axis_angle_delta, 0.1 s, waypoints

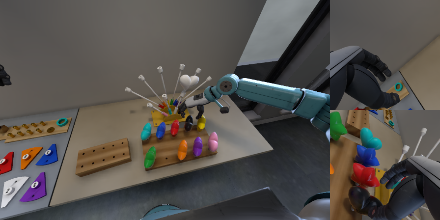R 472 -226 157, 0 0 -100, 47 88 0, 50, tips 15 14 124, 24 80 125, 6 80 125. L 488 360 421, 0 -1 -100, -100 0 0, 36, tips 15 -22 125, 24 -72 125, 6 -73 125. Base. Head -13 48. Camera 124 -18 627, 65 -15 -74, -23 -97 0

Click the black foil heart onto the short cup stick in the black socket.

right position: 0.0 0.0 -0.3; gripper: 5.1; thumb: 0.0 0.0 0.0; index: 0.0 0.0 0.0; middle: 0.0 0.0 0.0
left position: 0.0 0.0 0.0; rotation: -0.02 0.17 -0.98 0.3; gripper: 3.5; thumb: 0.0 -0.1 -0.1; index: 0.0 0.0 0.0; middle: 0.0 0.1 0.0
base: 0.0 0.0 0.0
head: 0.6 -0.1
